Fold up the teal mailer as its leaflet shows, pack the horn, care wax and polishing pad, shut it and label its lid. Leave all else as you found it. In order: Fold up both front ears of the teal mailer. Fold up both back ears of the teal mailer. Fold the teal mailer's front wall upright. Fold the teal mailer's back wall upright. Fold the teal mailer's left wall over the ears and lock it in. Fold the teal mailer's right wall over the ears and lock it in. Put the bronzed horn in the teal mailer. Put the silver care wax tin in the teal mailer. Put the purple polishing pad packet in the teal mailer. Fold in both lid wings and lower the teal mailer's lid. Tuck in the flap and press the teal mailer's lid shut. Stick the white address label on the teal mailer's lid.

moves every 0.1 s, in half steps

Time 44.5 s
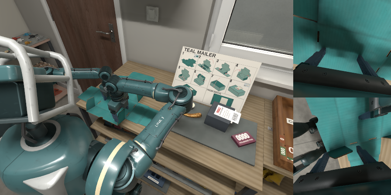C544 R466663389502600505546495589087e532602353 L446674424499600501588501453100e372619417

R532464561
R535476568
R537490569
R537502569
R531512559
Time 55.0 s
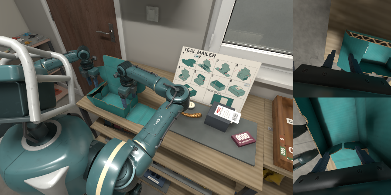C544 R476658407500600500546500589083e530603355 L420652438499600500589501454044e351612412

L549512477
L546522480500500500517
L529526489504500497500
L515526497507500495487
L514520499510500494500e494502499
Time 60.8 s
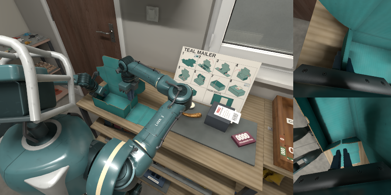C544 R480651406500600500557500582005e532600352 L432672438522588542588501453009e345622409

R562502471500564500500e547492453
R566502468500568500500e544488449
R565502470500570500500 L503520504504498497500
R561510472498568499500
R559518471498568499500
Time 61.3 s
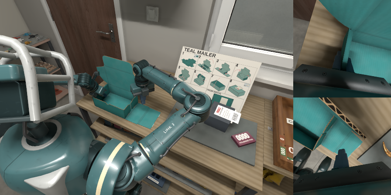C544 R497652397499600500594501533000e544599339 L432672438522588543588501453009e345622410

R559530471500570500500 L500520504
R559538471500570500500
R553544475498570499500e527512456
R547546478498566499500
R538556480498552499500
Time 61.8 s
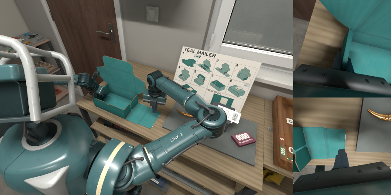C544 R512661389499600500595501469000e552603326 L432672438522588542588500453009e345622410

R531566485500536500500
R518566492500518500500
R505556498
R499534502
hold
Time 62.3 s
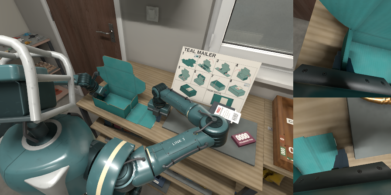C544 R516676387499600500589501454000e555609324 L432672437522588543588500453009e345622410

hold
hold
R498502499
R494504499
R489504503
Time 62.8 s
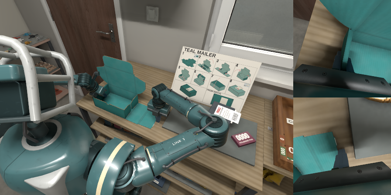C544 R515676387500600500589501454000e555609324 L432672437522588543588500453009e345622410

R485502506
R488502505
R490500506
R489488508e495486504
R489472508e496482503 Le497504498
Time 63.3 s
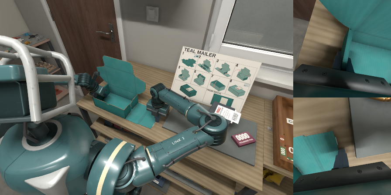C544 R515675387501600499588499453000e554608325 L432672437522588543588501453009e345622410

R483458509
R477452512
R471456516
R463464521
R453486527
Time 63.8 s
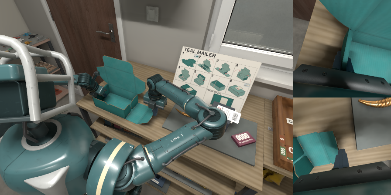C544 R511664389501600500588499453000e552603328 L432672438522588542588501453009e345621410

R447506530
R443528532
R452524528e476502539
R466494520
R479474513500502500513
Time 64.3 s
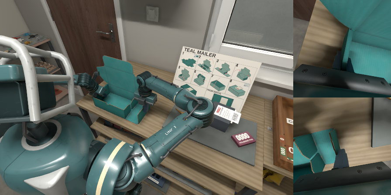C544 R498664396500600500589500454000e546602338 L432672438522588542588500453009e345622410

R479458513
R471454518500500500525
R462462522
R456472526500500500523
R453484527
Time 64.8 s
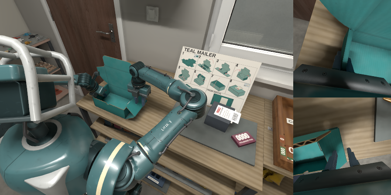C544 R490654400500600500588500453036e540597344 L432672438522588543588500453009e345622410

R452498528500500500524e463488534
R452512528
R455522528500500500518
R471526518503500499500
R487524511506500497487
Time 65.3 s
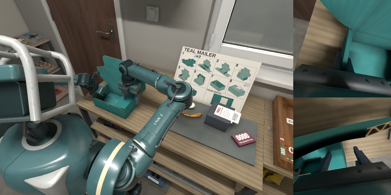C544 R478655406500600501588500453070e531597352 L432672438522588543588500453009e345622410

R490518513512500495500
R485514519516500493475
R489512519520500488500
R496516516523500488487
R506524515524500486500
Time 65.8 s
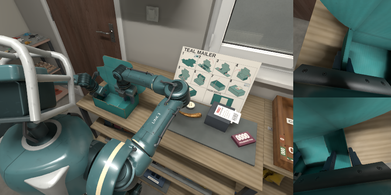C544 R475659409507599515588501453040e529596354 L432672438522588543589500454009e345622410

R513532514524502486492
R516534513526502487500
R513540514525500489495e500500500
R514536512524500486500
R512536511523500488490
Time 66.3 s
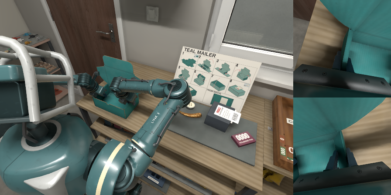C544 R478665412520590539588500453027e528595353 L432672438522588543589500454009e345622410

R516536509513500493490
R516534509504500497490
R517534507499502497490
R519534506498502499490
R519534506498502499490
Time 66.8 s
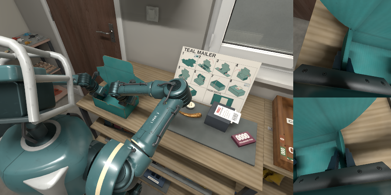C544 R478665411523586545589501454020e529594353 L432672438522588542589500454009e345622410

R518534505498502499490
R517534507
hold
hold
hold
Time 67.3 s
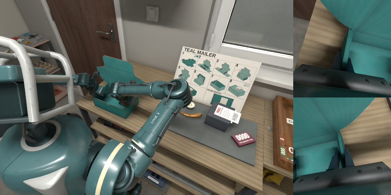C544 R479665411523586546589501454016e529595353 L432672438522588542589500454009e345622410

hold
R514532508496502500492
hold
R513532510497502501495
hold
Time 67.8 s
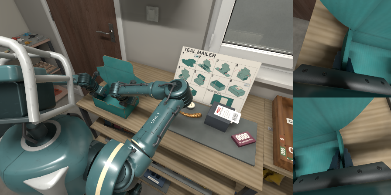C544 R479666411523586545589501453013e529595352 L432672438522588542589500454009e345622410

R511530509498502499496
hold
hold
hold
R510530510497502501496
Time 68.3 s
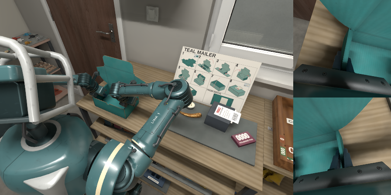C544 R480666411523586545588501453011e530595352 L432672438522588542589500454009e345622410

hold
R510528510498500499497
hold
hold
R508528511497502501500
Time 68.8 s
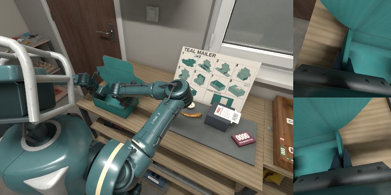C544 R480666411523586546589501454009e530595352 L432672438522588542589500454009e345622410

hold
hold
hold
hold
R508536511
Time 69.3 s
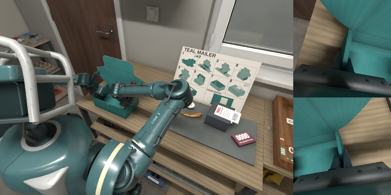C544 R480666411523586545589501453009e530595352 L432672438522588542589500454009e345622410

R508546511
R508560511
R508574511
R502506508497500501500 L502506505497500501500
R501506507497500501500
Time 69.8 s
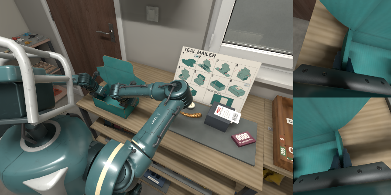C544 R480666411524586546588500453009e530595353 L432672438522588542589500454009e345622410

R501506507 L502508505500500500500
hold
hold
R500502500500500500500
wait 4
R500500500
hold
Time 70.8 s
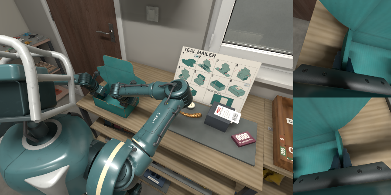C544 R480666412524585546588500453009e530596353 L432672438522588543589501454009e345622410

hold
hold
R500500500500500500505
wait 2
R502502501
R503506502
